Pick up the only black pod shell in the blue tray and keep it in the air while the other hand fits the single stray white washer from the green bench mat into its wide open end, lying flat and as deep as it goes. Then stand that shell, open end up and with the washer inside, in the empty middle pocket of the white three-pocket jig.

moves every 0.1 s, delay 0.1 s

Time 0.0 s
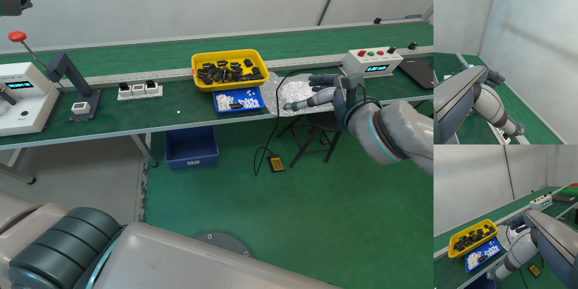C557 R552576337444559557566491574093t515490622i521603619m504605623r487605619l472601598e619547224 L420530362521544587596506473093t515510622i521397619m504395623r487394619l472398598e382569275

hold
Lm500501500
Li498500500m500515501r500508502l500502501
Li496500500m500539494r500536501l501519507
Li495500500m501558477r501558485l504543503
Lm502551466r503561464l509560482
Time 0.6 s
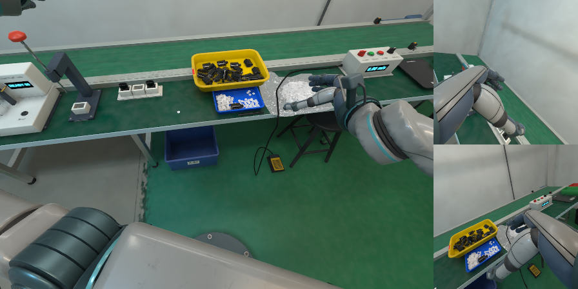C557 R552576337444559557566491574093t515490622i521603619m504605623r487605619l472601598e619547224 L420530362521544587596506473080t515510622i518397619m504434617r487429620l473418605e382569275

Lm502530470r504539462l509548468
Li499500500r503516472l507526470
Ll503508483
Lt500499500i500501500m500501498l502502494
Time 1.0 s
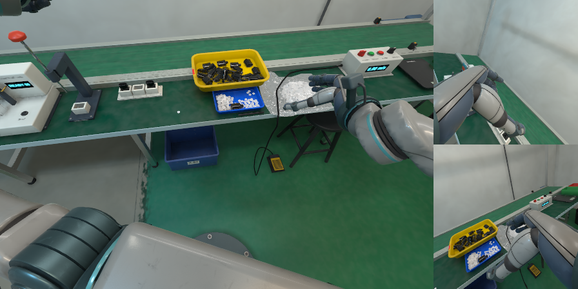C557 R552576337444559557566491574093t515490622i521603619m504605623r487605619l472601598e619547224 L420530362521544587596506473065t515510622i516397619m506463588r491468581l481467573e382569275

L503503501499501501500t500488500i499511503r500501497
L508507502498503501500t500488500l501500499
L515514505497506503500t500489500
L523522508496509505500t500488500i500510502r500500499
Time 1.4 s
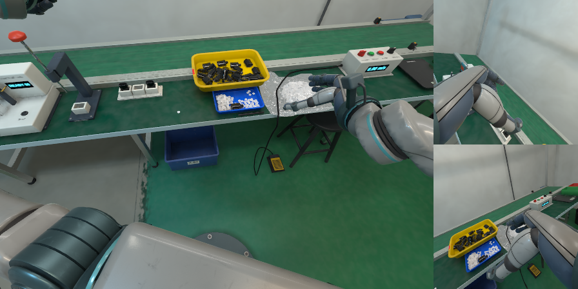C557 R552576337444559557566491574093t515490622i521603619m504605623r487605619l472601598e619547224 L424533363524547585595507469048t515498622i515407621m506464587r491469579l482468571e382569275

L529528510494511506500t500489500i500511502
L534531511493513506500t500491500i500512501
L535532511493514506500t500494500i500513501
L535533511493514506500t500495500i500511500
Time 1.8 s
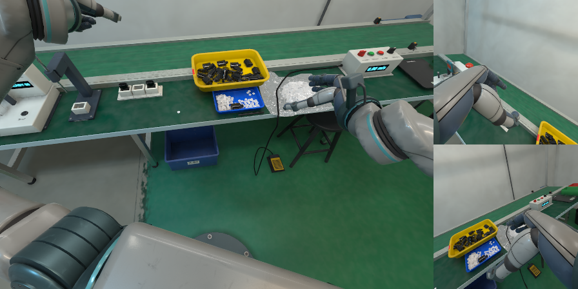C557 R552576337444559557566491574093t515490622i521603619m504605623r487605619l472601598e619547224 L439547368534557574586512451030t515487622i515421623m506464587r491469578l482468571e383568277

L536534512493514507500t500496500i500509500
L536533512493514507500t500495500i500510500
L535532512493514506500t500493500
L535532512493514506500t500492500
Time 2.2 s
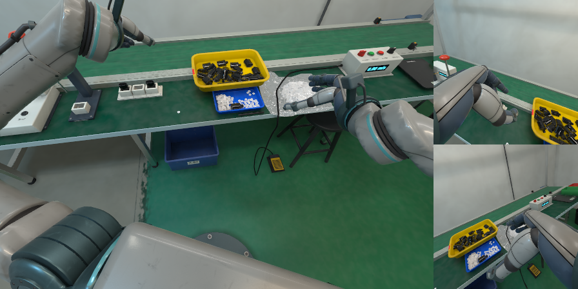C557 R552576337444559557566491574093t515490622i521603619m504605623r487605619l472601598e619547224 L455562372542569559573514433018t515481622i515433623m506464587r491469578l482468571e385564281

L536532512493514507500t500491500
L536533512493514507500t500497499i501505499m500500499r500500499
L536533512493514506500t501488496i502515497m500501497r500501496l501500497
L537533513493514506500t500496499i500503500m500500499r500500499l501500500
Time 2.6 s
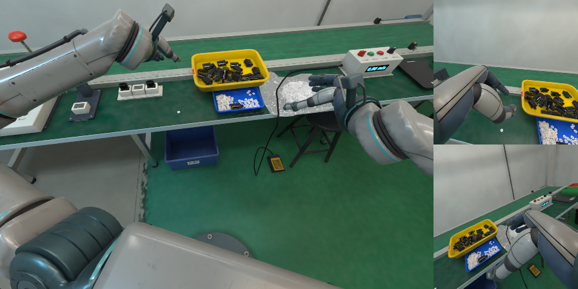C557 R552576337444560557566491574093t515490622i521603619m504605623r487605619l472601598e619547225 L471577377545579542555512418005t515472621i516440622m506464586r492469578l482468570e391557289

L536532513493513507500t501489497i501508498m500501498r500501497l501500498
L536533513493513507500t499502502i498491502m500499502r500500501l500500502
L536533512493514506500r500500501
L536533512494514506500e527498526
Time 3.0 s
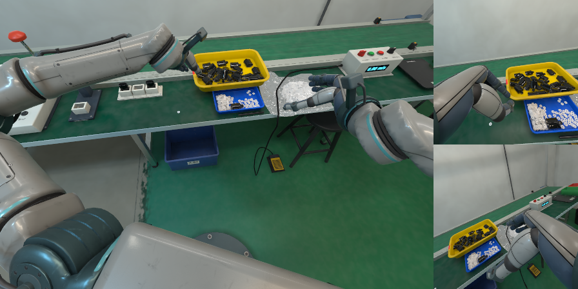C557 R552576337444560557566491574093t515490622i521603619m504605623r487605619l472601598e619547225 L487593382543587523536507407002t515468621i516438622m506464586r492469577l482468570e401552300

L535533512495512506500
L534537512495510505500i500499500
L530539511497507503500
L527541509498505502500
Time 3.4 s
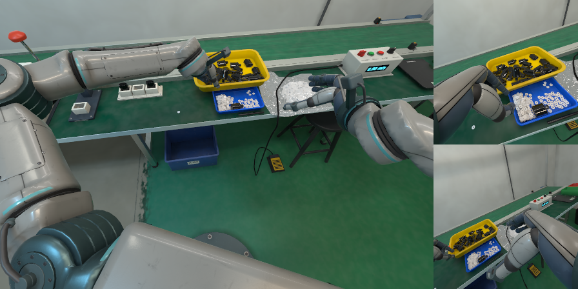C557 R552576337444560557566491574093t515490622i521603619m504605623r487605619l472601598e619547224 L502609386539592510521502402006t515470622i515435623m506463587r492469578l482468570e414553311

L523540508499503501500
L521538508499502501500
L517531506500502501500
L512521504
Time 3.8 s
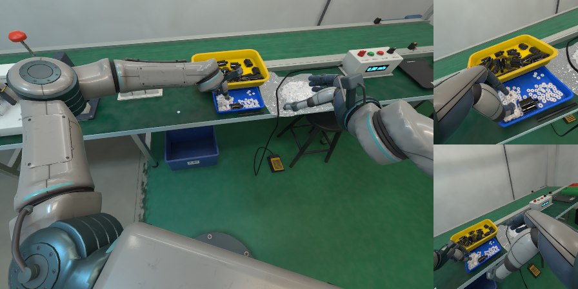C557 R552576337444560557566491574093t515490622i521603619m504605623r487605619l472601598e619547224 L511626389537593506517500401006t515470622i515435623m506463587r492469578l482468570e425558317

L506511502500500500500e506508504
hold
hold
hold
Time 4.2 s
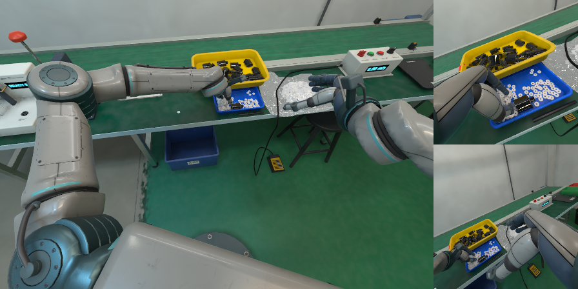C557 R552576337444559557566491574093t515490622i521603619m504605623r487605619l472601598e619547224 L512629389537593506517500401006t515470622i515435623m506463587r492469578l482468570e426560319

L501500500
L504501501
L509503501
L515506501
L520508502
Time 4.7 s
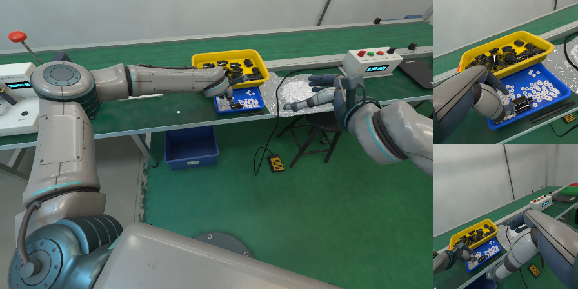C557 R552576337444559557566491574093t515490622i521603619m504605623r487605619l472601598e619547225 L515629389537593506517500401006t515470622i515435623m506463587r492469578l482468570e430560320

L522510502
L522511502
L515512502
L509511501
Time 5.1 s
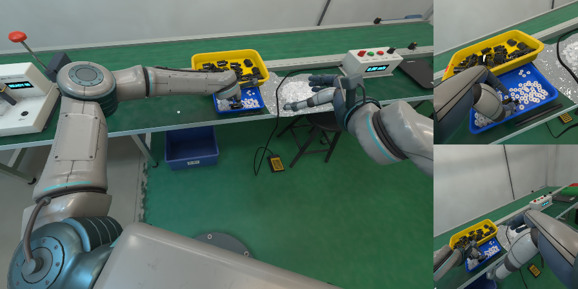C557 R552576337444559557566491574093t515490622i521603619m504605623r487605619l472601598e619547224 L524634390537593506517500401006t515470622i515435623m506463587r492469578l482468570e438563322

L503510500
L501509500
L500506500
L500505500
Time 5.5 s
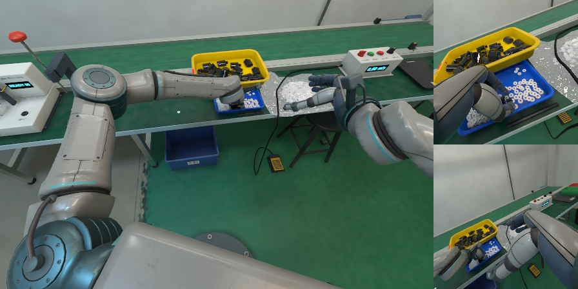C557 R552576337444559557566491574093t515490622i521603619m504605623r487605619l472601598e619547224 L526638391537593506517500401004t515468622i515435623m506463587r492469578l482468570e440565323

hold
Lt499504501
hold
Lt499505501
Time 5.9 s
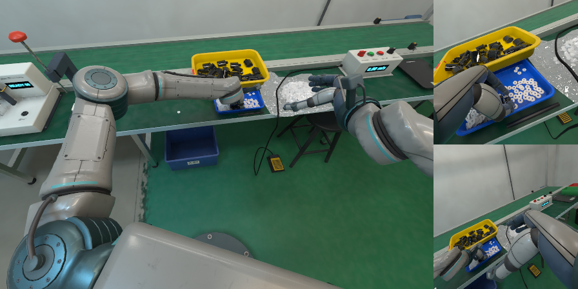C557 R552576337444559557566491574093t515490622i521603619m504605623r487605619l472601598e619547224 L526638391537593506517500401003t516467621i515435623m506463587r492469578l482468570e440565323

hold
Lt498506501
hold
Lt498507501
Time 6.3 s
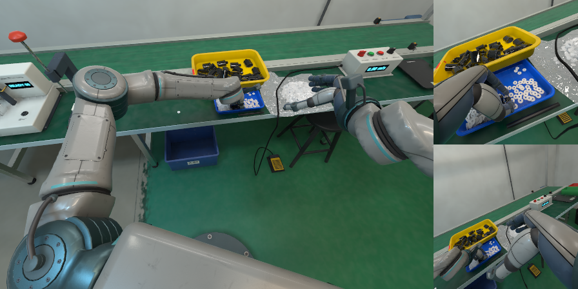C557 R552576337444559557566491574093t515490622i521603619m504605623r487605619l472601598e619547224 L526638391537593506517500401004t516468621i515435623m506463587r492469578l482468570e440565323

hold
Lt498507501
Lt498506501
hold
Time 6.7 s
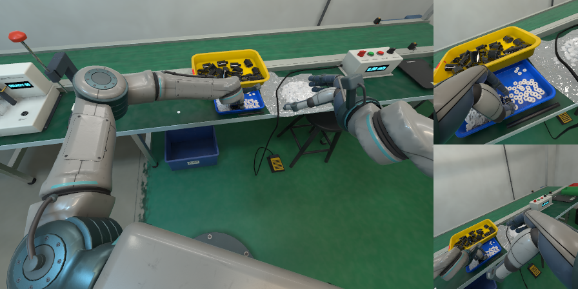C557 R552576337444559557566491574093t515490622i521603619m504605623r487605619l472601598e619547224 L526638391537593506517500401006t515470622i515435623m506463587r492469578l482468570e440565323

hold
L500503498t499497501i500502500
L500504498t499496501
L500504499t499495500i500503499
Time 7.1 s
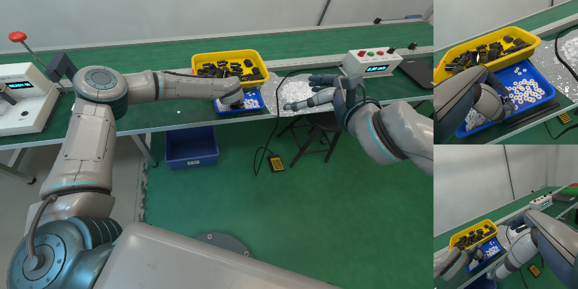C557 R552576337444559557566491574093t515490622i521603619m504605623r487605619l472601598e619547224 L526639391537593506517500401003t515468622i515436622m506463587r492469578l482468570e440565323

L500503500t500495500i501504499
L500503500t500495500i500502500
Lt500498500i500497501
Lt500498498m500500499
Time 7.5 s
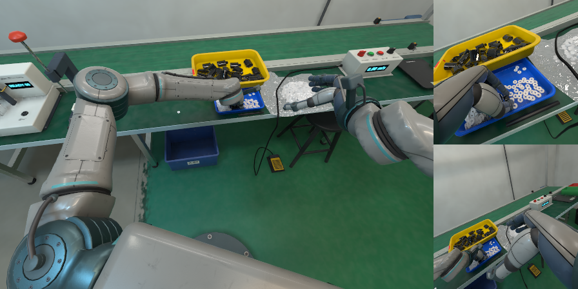C557 R552576337444559557566491574093t515490622i521603619m504605623r487605619l472601598e619547225 L526640390537593506517500401000t516463622i516438622m506463587r492469578l482468570e440565323

Lt500494497i500502500m500502496r500501496l501500497
Lt500489496i501508498l502501496
Lm500502496r500501496
Lt500494499i500504499m500502496r500501496l502500496
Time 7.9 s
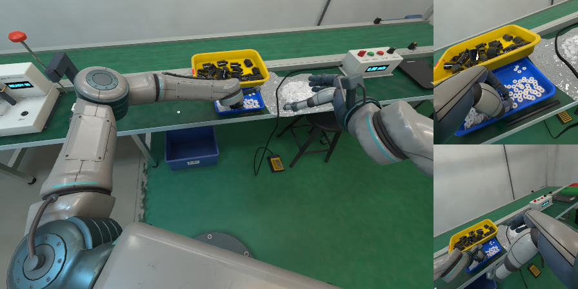C557 R552576337444559557566491574093t515490622i521603619m504605623r487605619l472601598e619547224 L526640390537593506517500401000t516460621i516437622m506465584r492470575l482469567e440565323

Lt500497500i500502500m501502496r500501496l501501496
Lm501502496r500501496l501500497
Lm500501496r500500497l500500499
Lt500495498i500504499m500501496
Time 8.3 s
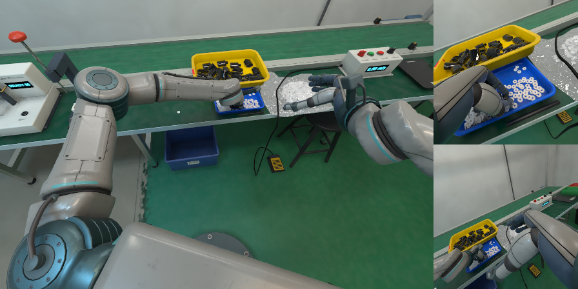C557 R552576337444559557566491574093t515490622i521603619m504605623r487605619l472601598e619547224 L526640390537593506517500401000t516460622i516436622m507466582r492471571l483469563e440565323

hold
hold
hold
hold
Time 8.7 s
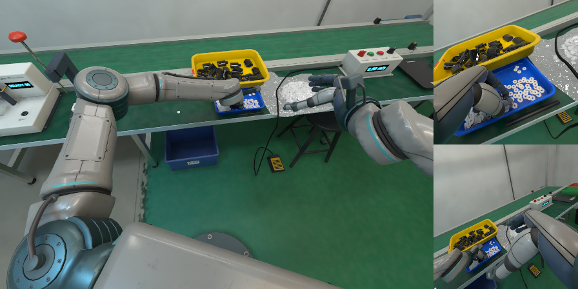C557 R552576337444559557566491574093t515490622i521603619m504605623r487605619l472601598e619547224 L526640390537593506517500401000t516460621i516436622m506466579r492471571l483469563e440565323

hold
hold
hold
hold
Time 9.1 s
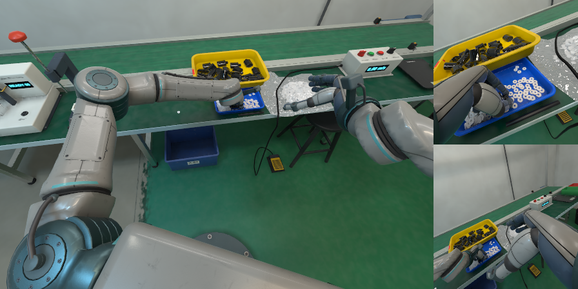C557 R552576337444559557566491574093t515490622i521603619m504605623r487605619l472601598e619547224 L526640390537593506517500401000t516460621i516436622m506466579r492471571l483469563e440565323

hold
hold
hold
hold
